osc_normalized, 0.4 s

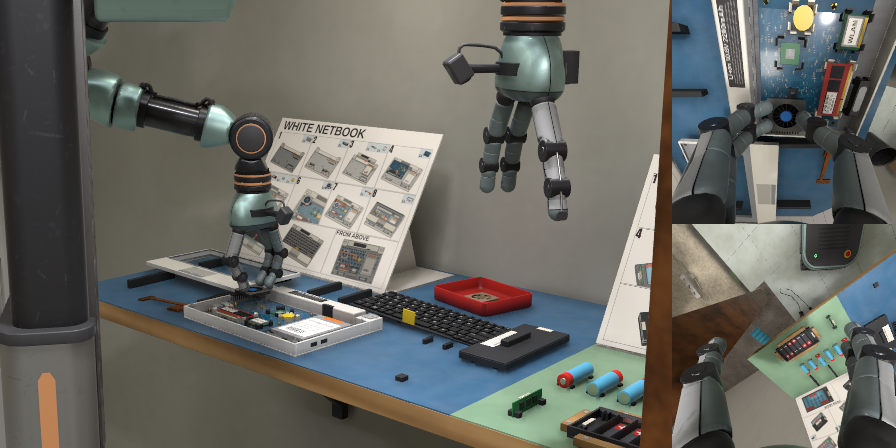R 364 -368 304, 0 0 -100, 0 100 0, 126, tips 0 -75 146, 12 74 147, -12 74 147. L 183 296 49, 0 0 -100, -84 -54 0, 25, tips 0 22 146, 12 -20 147, -12 -20 147. Base. Camera -9 -1254 467, 20 96 -20, 98 -21 0

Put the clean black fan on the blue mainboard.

[0.000, 0.000, 0.000, 0.000, 0.000, 0.000, -1.00, 0.000, 0.000, 0.000, 0.000, 0.000, 0.000, 0.000, 0.000, 0.000, 0.007, 0.001, -0.105, -0.010, 0.017, 0.014, 0.83, 0.000, 0.000, 0.000, 0.000, 0.000, 0.000, 0.000, 0.000, 0.000, 0.000, 0.000, 0.000]
